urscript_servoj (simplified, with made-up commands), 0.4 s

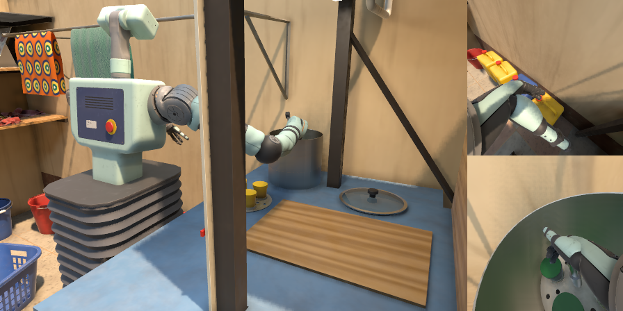R joints 32 55 -13 79 90 -54 80, 621 -359 921, 33 81 -48, 77 -52 -36, 0, tips 54 80 67, 19 56 82, 4 58 86. L joints 25 11 -30 132 49 -144 172, 435 80 929, 44 -57 -70, -47 -81 36, 81, tips 13 10 103, 18 -89 104, 3 -90 105. Torso joints 246. Base. Camera -728 -906 1298, 82 50 -29, 52 -86 -2
right: servoj([0.5567, 0.9550, -0.2194, 1.3771, 1.5764, -0.9507, 1.4006])
right: rq_move(255)
right: set_thumb([0.054, 0.080, 0.067])
right: set_index([0.019, 0.056, 0.082])
right: set_middle([0.004, 0.058, 0.086])
left: servoj([0.4353, 0.1851, -0.5226, 2.3073, 0.8502, -2.5074, 3.0046])
left: rq_move(0)
left: set_thumb([0.013, 0.010, 0.103])
left: set_index([0.018, -0.089, 0.104])
left: set_middle([0.003, -0.090, 0.105])
set_torso([0.246])
set_base([0.000, 0.000, 0.0000])

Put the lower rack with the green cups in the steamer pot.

right: servoj([0.6077, 1.0435, -0.2156, 1.4517, 1.6219, -1.0374, 1.5324])
right: set_thumb([0.055, 0.080, 0.067])
right: set_index([0.019, 0.058, 0.083])
right: set_middle([0.004, 0.061, 0.088])
set_base([0.000, 0.000, 0.0001])
